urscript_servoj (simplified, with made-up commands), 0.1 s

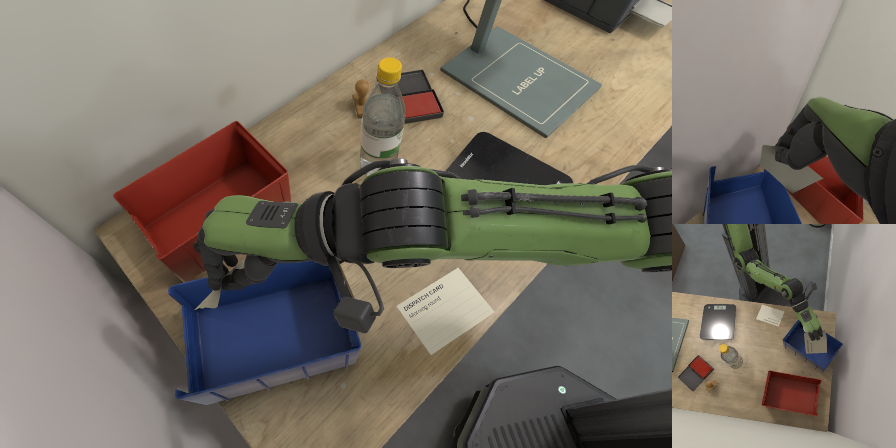R joints 25 19 85 -51 38, 687 -335 255, 47 4 -88, 77 -51 38, 0, tips 15 39 124, 21 49 125, 4 49 125, -12 47 121. Torso joints 924. Camera 590 -147 671, -8 -48 -87, -98 19 -1
servoj([0.4440, 0.3401, 1.4768, -0.8927, 0.6602])
rq_move(255)
set_thumb([0.015, 0.039, 0.124])
set_index([0.021, 0.049, 0.125])
set_middle([0.004, 0.049, 0.125])
set_ring([-0.012, 0.047, 0.121])
set_torso([0.924])

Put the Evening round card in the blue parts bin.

servoj([0.4421, 0.3392, 1.4755, -0.8903, 0.6599])
set_thumb([0.016, 0.051, 0.120])
set_index([0.020, 0.047, 0.123])
set_middle([0.005, 0.045, 0.123])
set_ring([-0.013, 0.047, 0.121])
